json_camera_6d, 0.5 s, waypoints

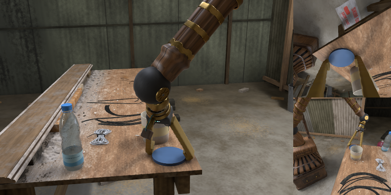R 78 182 904, 20 67 72, -94 -7 32, 114. Camera 462, -3 -96 -29
{"arm": {"position": [0.078, 0.182, 0.904], "rotation": [-0.263, 0.742, -0.617, -0.944, -0.066, 0.323], "gripper": 0.114}}

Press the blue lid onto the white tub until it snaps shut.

{"arm": {"position": [0.074, 0.115, 0.886], "rotation": [-0.263, 0.741, -0.618, -0.944, -0.066, 0.323], "gripper": 0.112}}
